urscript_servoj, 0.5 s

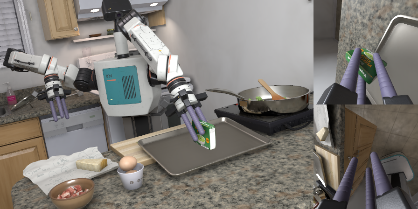R joints 140 57 57 131 87 68 35, 505 -125 122, 32 30 -90, 27 -94 -22, 40. L joints 135 -10 -36 86 32 -30 143, 742 524 110, 42 45 -79, -10 -84 -53, 37. Torso joints 666. Camera 1677 731 424, -92 -33 -21, -31 94 -13
servoj([2.4520, 0.9904, 0.9944, 2.2794, 1.5218, 1.1955, 0.6167]) # right
rq_move(168) # right
servoj([2.3602, -0.1683, -0.6330, 1.5085, 0.5614, -0.5158, 2.4937]) # left
rq_move(174) # left
set_torso([0.666])

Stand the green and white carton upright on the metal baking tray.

servoj([2.4495, 0.9883, 0.9940, 2.2778, 1.5208, 1.1928, 0.6181]) # right
servoj([2.4782, -0.2719, -0.5020, 1.7200, 0.5490, -0.4611, 2.4911]) # left
rq_move(178) # left
